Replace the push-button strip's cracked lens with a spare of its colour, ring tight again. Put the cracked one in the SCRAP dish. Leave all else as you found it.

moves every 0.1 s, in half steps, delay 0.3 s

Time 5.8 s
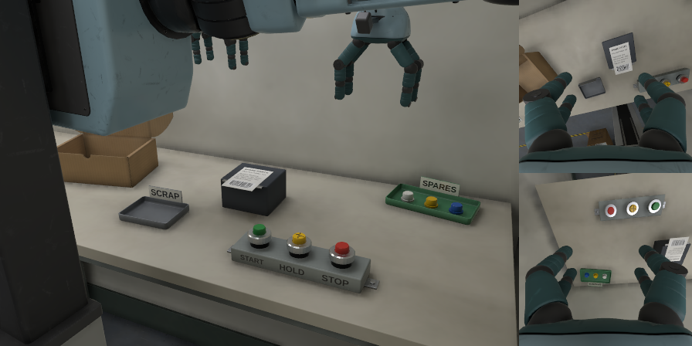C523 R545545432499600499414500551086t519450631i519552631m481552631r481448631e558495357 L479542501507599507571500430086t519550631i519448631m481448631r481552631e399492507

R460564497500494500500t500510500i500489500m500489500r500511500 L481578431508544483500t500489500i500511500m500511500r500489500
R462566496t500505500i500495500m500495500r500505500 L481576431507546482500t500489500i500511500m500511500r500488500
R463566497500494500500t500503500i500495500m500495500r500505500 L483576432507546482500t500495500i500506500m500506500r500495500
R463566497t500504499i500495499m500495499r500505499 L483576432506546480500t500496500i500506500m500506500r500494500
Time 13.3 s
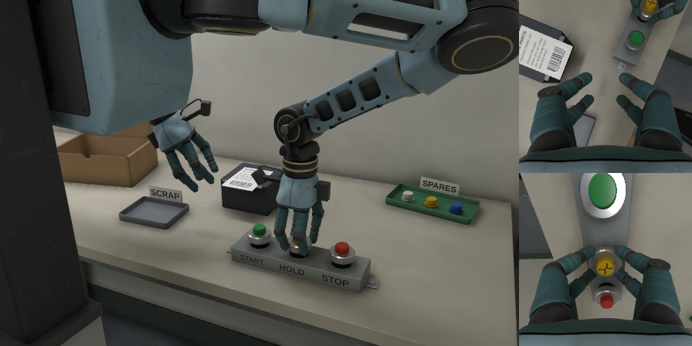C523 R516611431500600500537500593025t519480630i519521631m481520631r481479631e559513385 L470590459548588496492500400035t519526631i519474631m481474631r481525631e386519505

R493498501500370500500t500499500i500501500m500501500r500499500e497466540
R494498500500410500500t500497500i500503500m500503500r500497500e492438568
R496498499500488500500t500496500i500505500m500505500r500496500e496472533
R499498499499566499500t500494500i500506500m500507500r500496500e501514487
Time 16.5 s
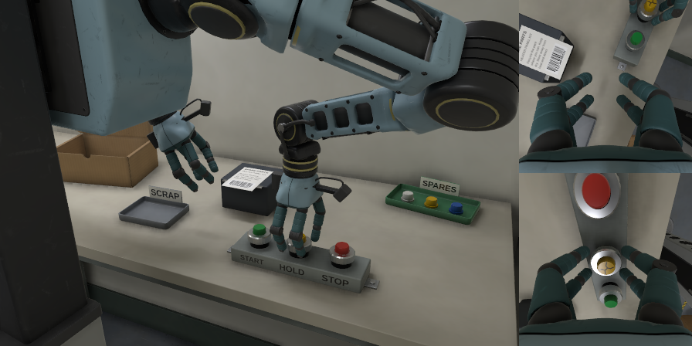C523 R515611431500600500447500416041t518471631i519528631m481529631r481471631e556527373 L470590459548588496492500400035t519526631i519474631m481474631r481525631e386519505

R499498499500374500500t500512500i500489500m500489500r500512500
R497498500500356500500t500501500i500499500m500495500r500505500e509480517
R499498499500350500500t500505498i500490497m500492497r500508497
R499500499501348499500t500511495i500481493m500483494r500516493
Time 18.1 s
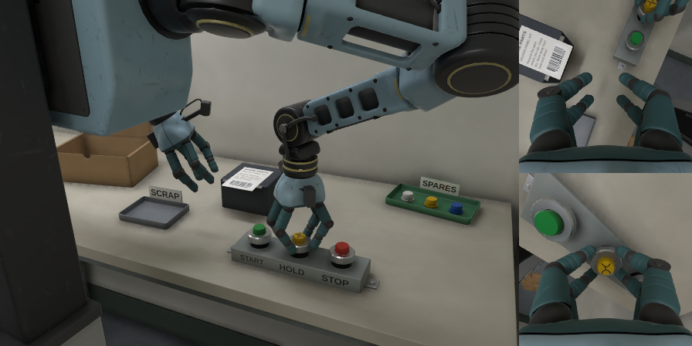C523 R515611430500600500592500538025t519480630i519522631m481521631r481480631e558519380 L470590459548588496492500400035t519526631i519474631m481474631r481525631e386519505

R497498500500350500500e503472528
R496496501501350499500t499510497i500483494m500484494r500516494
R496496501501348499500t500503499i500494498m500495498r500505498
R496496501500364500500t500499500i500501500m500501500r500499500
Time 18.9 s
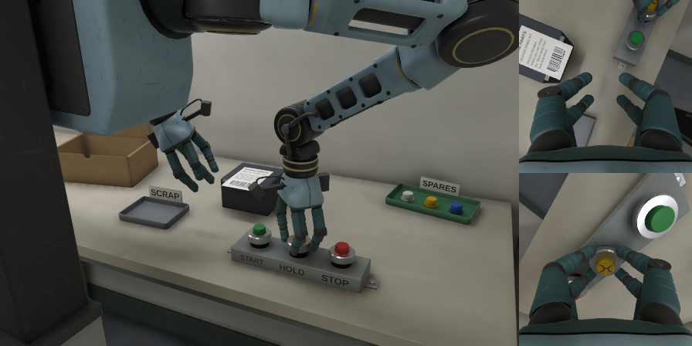C523 R516611431500600500460500592028t520478631i519522631m481522630r481478631e559511387 L471590459548588496492500400035t519526631i519474631m481474631r481525631e386519505

R499500499500652500500t499496500m500503500r500496500
R500500497500656500500t500499500r500499500
R499500499500658500500e497522480
R499500499500658500500
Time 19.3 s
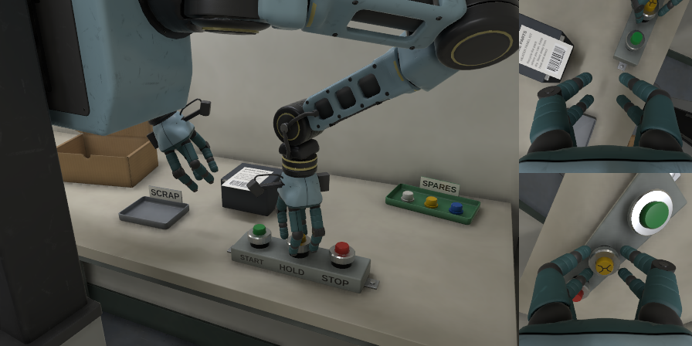C523 R515610431500600500486500599040t519472631i519528631m481528631r481472631e559513385 L470590459548588496492500400035t519526631i519474631m481474631r481525631e386519505

R499498499500658500500
R499500499500658500500
R499498499500658500500
R499500499501658499500e497516486
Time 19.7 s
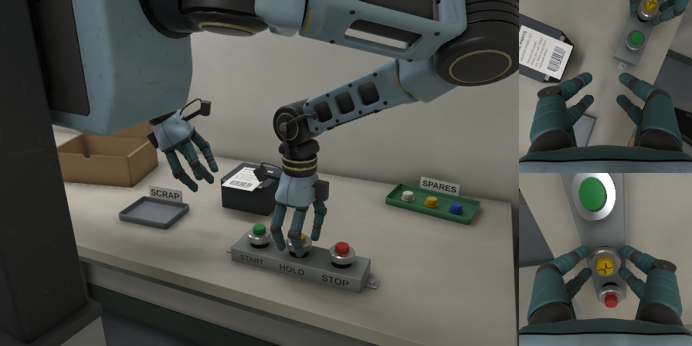C523 R515611431500600500564500577041t519471631i519528631m481529631r481471631e559517382 L470590459548588496492500400035t519526631i519474631m481474631r481525631e386519505

R499498499501658499500
R499500499501658499500
R499498499500658500500
R499500499501658501500
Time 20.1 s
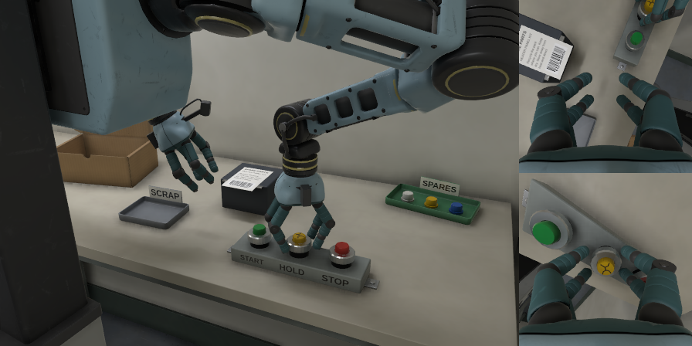C523 R515611431500600499600500504041t519471631i519528631m481529631r481471631e558520379 L470590459548588496492500400035t519526631i519474631m481474631r481525631e386519505

R499500499501658501500
R499500499500658500500e496514487
R499500499500658500500
R499498499500658500500
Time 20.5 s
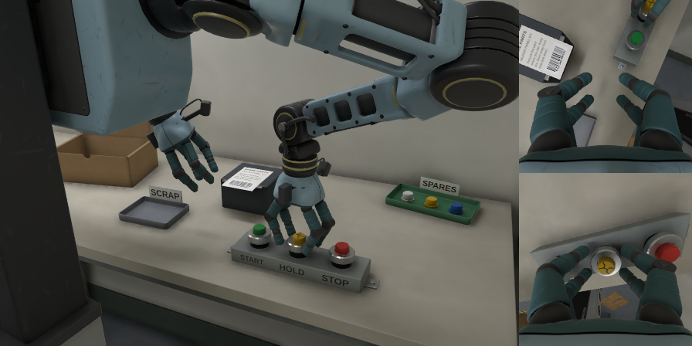C523 R515611431500600500570500429041t519471631i519528631m481529631r481471631e557523376 L470590459548588496492500400035t519526631i519474631m481474631r481525631e386519505

R499498499500658500500
R499498499500658500500
R499500499500658500500e493516490
R499500499500658500500
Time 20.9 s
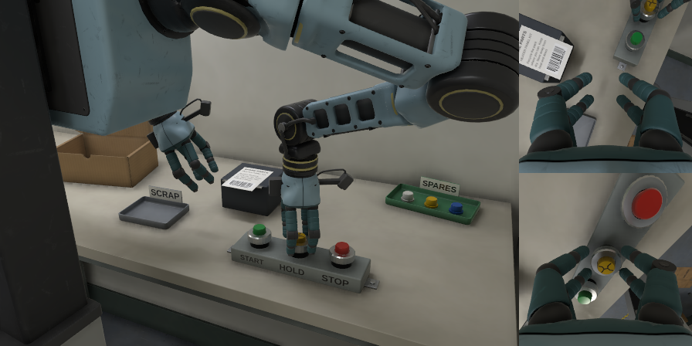C523 R515611431499600500494500400041t519471631i519528631m481529631r481471631e556525374 L470590459548588496492500400035t519526631i519474631m481474631r481525631e386519505

R500500500500658500500
R499500499500652500500
R499500499500612500500
R499498499500568500500
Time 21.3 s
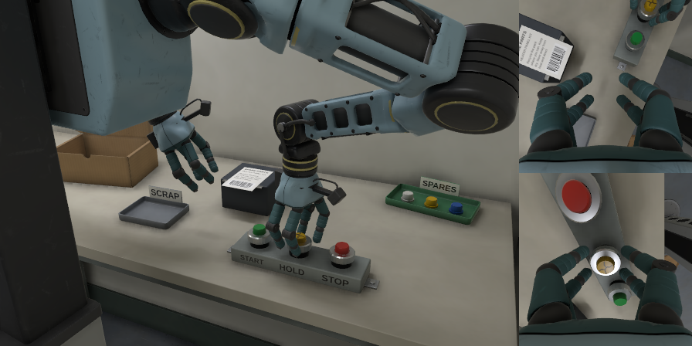C523 R515611431500600500422500437041t519471631i519528631m481529631r481471631e555528372 L470590459548588496492500400035t519526631i519474631m481474631r481525631e386519505

hold
hold
hold
hold
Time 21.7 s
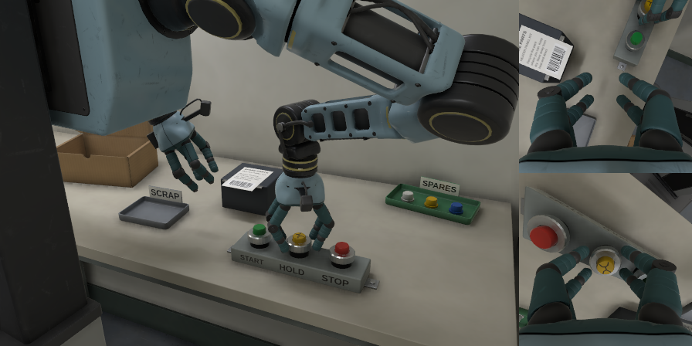C523 R515611431500600500400500498041t519471631i519528631m481529631r481471631e554530370 L470590459548588496492500400035t519526631i519474631m481474631r481525631e386519505

R499500499500456500500t500505500i500494500m500495500r500506500
R499500499500412500500t500511500i500488500m500489500r500512500e506488514
R499500499500376500500t500511500m500489500r500512500
R499498499501362499500t500505500i500495500m500489500r500511500
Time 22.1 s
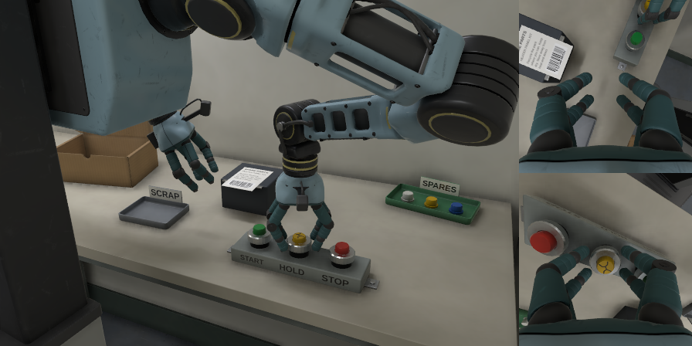C523 R515610431500600500400500503041t519471631i519528631m481529631r481471631e554530370 L470590459548588496492500400035t519526631i519474631m481474631r481525631e386519505

R497498500501356499500t500502499i500494498m500497499r500505498
R497500500500354500500t500508497i500485495m500488496r500513495
R499500499499352499500t499514494i500477490m500480491r500521490e507484516
R499498499499352499500t499514495i500476490m500478491r500522491
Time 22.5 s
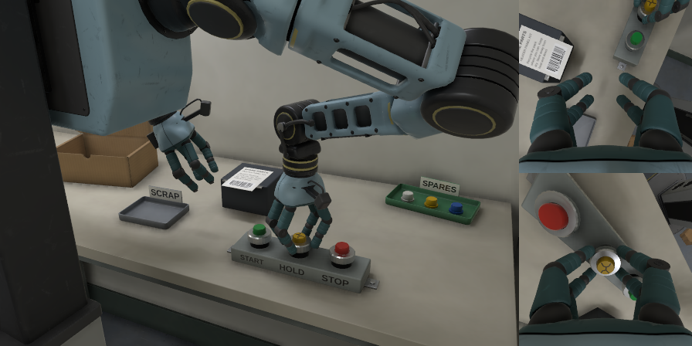C523 R515610431500600500412500453029t519478631i519523632m481522632r481479632e555528371 L470590459548588496492500400035t519526631i519474631m481474631r481525631e386519505

R499498499501352499500
R499498499501352499500r500521491
R499498499500354500500
R497496500500354500500e507482518
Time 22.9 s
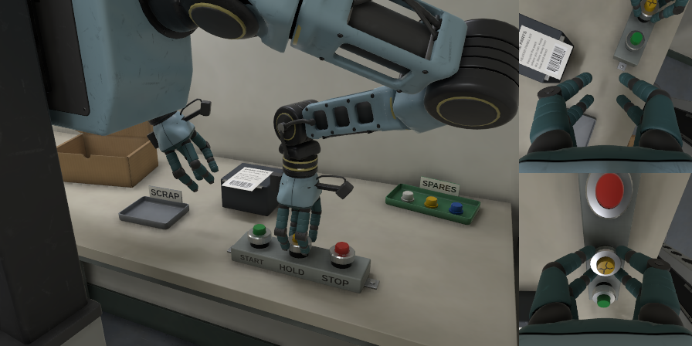C523 R515611431500600500470500405026t519480630i519521631m481521631r481480631e556526373 L470590459548588496492500400035t519526631i519474631m481474631r481525631e386519505

R499498501500354500500
R499498501500352500500
R499498501500352500500
R499498501501352499500
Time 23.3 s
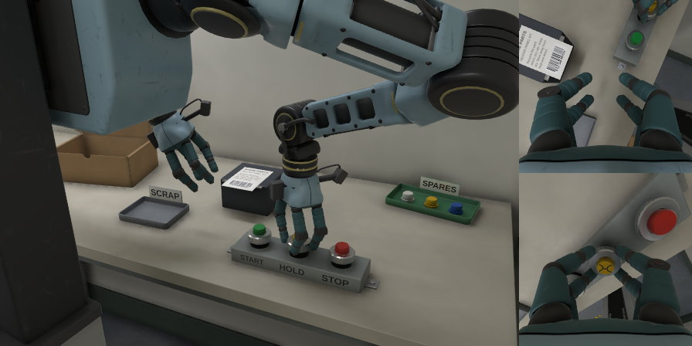C523 R515611431500600500545500411025t519480630i519521631m481520631r481480631e557524375 L470590459548588496492500400035t519526631i519474631m481474631r481525631e386519505

R499496501501352499500e506480517
R497496500500352500500
R499498501500352500500
R497498500500354500500
